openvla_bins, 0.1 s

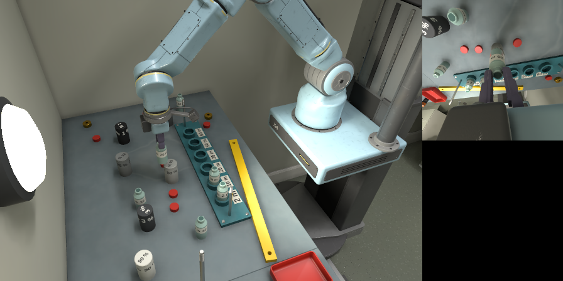R -136 7 866, -1 76 65, -35 -61 71, 17. Camera 736, 0 -76 -65

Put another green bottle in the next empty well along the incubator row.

146 125 132 128 128 128 43
